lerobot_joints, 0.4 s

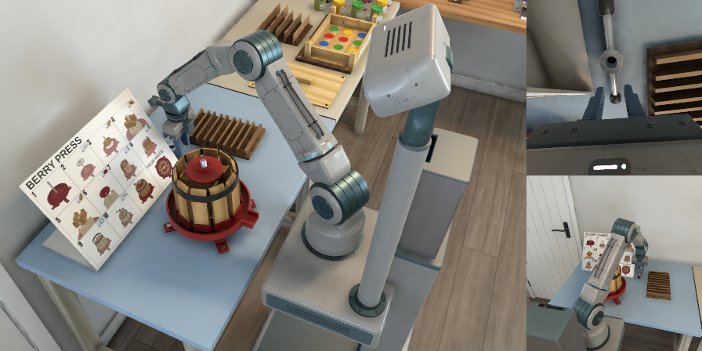R joints 24 42 12 91 -11 48 -6, 602 -148 52, 0 0 -100, -2 -100 0, 30. Torso joints 457. Base. Camera -96 795 1146, 28 -62 -73, -91 -40 0
{"j1.pos": 23.5, "j2.pos": 42.2, "j3.pos": 12.0, "j4.pos": 91.4, "j5.pos": -10.9, "j6.pos": 47.7, "j7.pos": -6.1, "grip.pos": 28, "t1.pos": 456.7, "forward.pos": 0.0, "left.pos": 0.0, "turn_left.pos": 0.0}

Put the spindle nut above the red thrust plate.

{"j1.pos": 23.2, "j2.pos": 44.3, "j3.pos": 11.4, "j4.pos": 92.0, "j5.pos": -11.3, "j6.pos": 45.0, "j7.pos": -5.8, "grip.pos": 28, "t1.pos": 456.6, "forward.pos": 0.0, "left.pos": 0.0, "turn_left.pos": 0.0}
